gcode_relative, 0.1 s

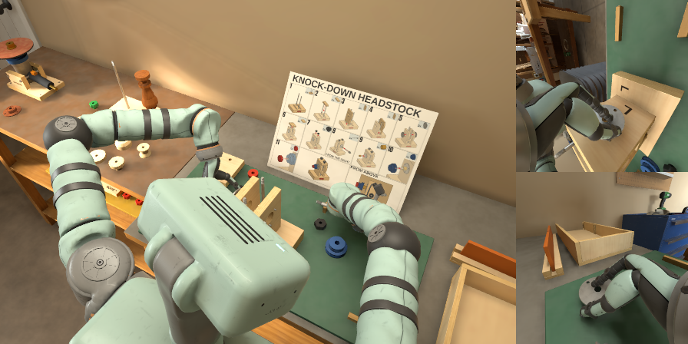R 565 -206 33, 42 -61 -67, -78 -62 8, 47, tips 13 0 105, 19 42 106, 5 77 105. L 422 214 148, 17 -70 -70, 92 -14 37, 29, tips 16 -10 105, 17 -30 101, 5 -73 105. Base. Camera -63 -168 908, 58 36 -74, 49 -87 -3

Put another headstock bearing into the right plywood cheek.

T1 G91 G1 X0.0 Y0.0 Z0.0 A0.0 B0.0 C0.0 S43.7
T1 M100 (thumb) 0.2 2.2 0.2
T1 M100 (index) 0.9 -0.7 1.3
T1 M100 (middle) 0.0 3.1 -1.0
T2 G91 G1 X0.0 Y0.0 Z0.0 A0.0 B0.0 C0.0 S13.9
